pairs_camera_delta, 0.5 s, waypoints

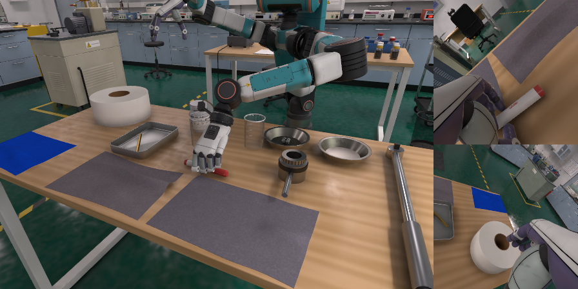R -177 -397 1012, 3 88 47, -95 17 -26, 93, tips 15 -10 122, 21 103 119, 4 105 123, -13 105 119, -28 101 98. L -27 75 757, 3 88 47, 50 -42 75, 8, tips 17 -28 104, 18 -66 105, 6 -36 86, -8 -31 78, -18 -32 70. Camera 419, -3 -88 -47

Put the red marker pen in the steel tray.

R: position x=+0 y=+0 z=+0 | L: position x=+0 y=+0 z=+0 grip=-8 thumb thumb_x=+0 thumb_y=-5 thumb_z=+0 index index_x=+1 index_y=+8 index_z=-1 middle middle_x=+0 middle_y=+0 middle_z=+0 ring ring_x=+0 ring_y=+0 ring_z=-1 little little_x=+0 little_y=+0 little_z=+1
